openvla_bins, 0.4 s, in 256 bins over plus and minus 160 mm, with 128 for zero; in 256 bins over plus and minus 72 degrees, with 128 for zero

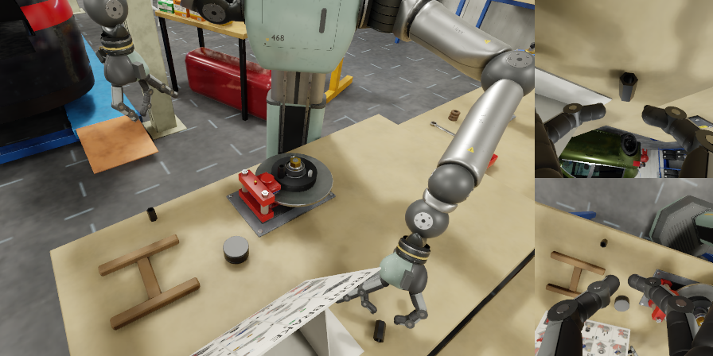R -312 -159 758, -1 74 67, 54 -56 63, 8, tips 0 -14 145, 23 102 129, 0 12 147, -23 102 130. L 247 297 665, -27 93 23, 91 32 -25, 35, tips 0 27 129, 23 -101 131, 0 -26 130, -23 -102 130. Base. Camera 707, 1 -74 -67

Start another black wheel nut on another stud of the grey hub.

128 128 128 128 128 128 17 128 128 128 128 128 128 128 128 128 128 128 128 128 135 131 128 128 128 71 128 128 128 128 128 128 128 128 128 128 128 128 128 128 128
